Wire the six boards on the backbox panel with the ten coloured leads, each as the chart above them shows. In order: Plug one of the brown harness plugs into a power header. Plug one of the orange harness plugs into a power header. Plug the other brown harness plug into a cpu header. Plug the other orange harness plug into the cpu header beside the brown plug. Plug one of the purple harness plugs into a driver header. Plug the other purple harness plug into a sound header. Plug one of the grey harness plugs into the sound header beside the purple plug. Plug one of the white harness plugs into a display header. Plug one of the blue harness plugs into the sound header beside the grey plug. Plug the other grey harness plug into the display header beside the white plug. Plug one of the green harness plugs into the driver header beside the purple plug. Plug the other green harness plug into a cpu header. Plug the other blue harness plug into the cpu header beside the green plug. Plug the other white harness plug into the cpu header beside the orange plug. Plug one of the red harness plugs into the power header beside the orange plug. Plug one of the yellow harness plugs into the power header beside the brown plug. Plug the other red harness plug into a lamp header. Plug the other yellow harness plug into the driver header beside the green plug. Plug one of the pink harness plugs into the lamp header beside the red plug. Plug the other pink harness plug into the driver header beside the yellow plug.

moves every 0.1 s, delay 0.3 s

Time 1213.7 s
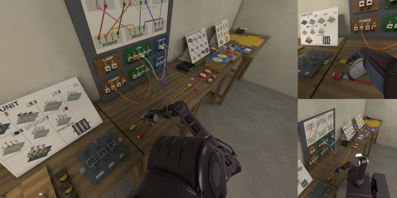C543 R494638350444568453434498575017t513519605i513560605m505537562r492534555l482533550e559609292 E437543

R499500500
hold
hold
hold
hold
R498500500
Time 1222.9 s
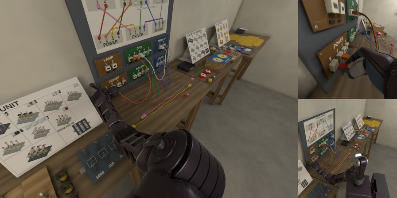C543 R434626405456572553573493568007t514526604i513554605m506538553r491536547l482535542e475608311 E437543

R499500500500500501500t503514496i503484495
Rt503517494i503482493
R499500500500500501500t503519493i503480492
Rt503522492i504478491
Rt504524490i505476489
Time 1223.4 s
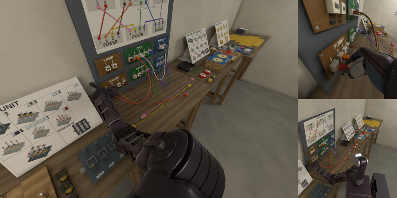C543 R434625406457574552573494568007t513526604i513553605m506538553r491536547l482535542e474607312 E437543

hold
R499500499501500501500t505528487i506473486
R498502499503501503500t506535481i508466479
R497503499505502504500t506536480i508465478
R497501500501502501500t506537479i508464478
R496499501496502497500
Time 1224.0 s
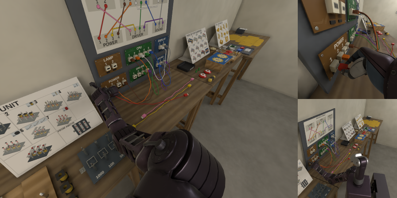C543 R434625406456573553573495568006t513527604i513553605m506538553r491536547l482535542e475608312 E437543

R495498502495502496500
R495499502496501497500t506536480
R496501502501501502500
R497503502505501506500
R497505501507500508500
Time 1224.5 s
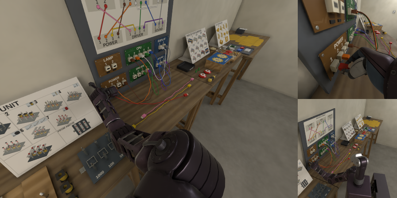C543 R433626406459575553576495565005t512528604i513554605m506538553r491536547l482535542e472605313 E437543

R496505502506500507500
R495501502499500500500
R495496503493500493500
R494494504490500489500
R494495503490500490500t509535481i509463477
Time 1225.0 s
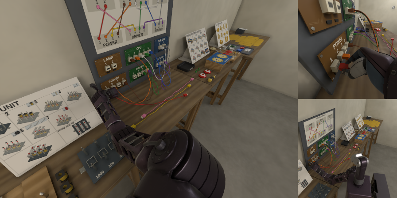C543 R432627407454567558577498564005t512528604i513554605m506538553r491536547l482535542e473607312 E437543

R495499502498500498500
R497503501506500507500
R498508500511500511500
R497508501510500510500
R496503502502500502500
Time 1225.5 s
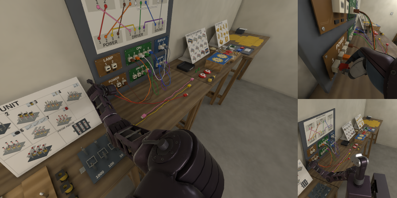C543 R432625407461577551577497564005t512528604i513554605m506538553r491536547l482535542e470603314 E437543

R496497503494500494500
R495494504490500490500
R495494503490500490500
R496499502498500498500
R498502501506500506500
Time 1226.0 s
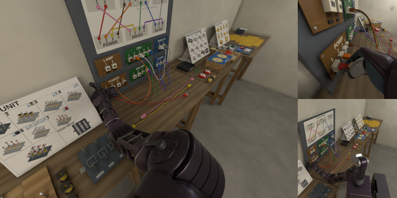C543 R432625407460576552577497563005t512528604i513554605m506538553r491536547l482535542e470603315 E437543

R498502500506500506500
hold
hold
Rt509535480
R497501501501499501500
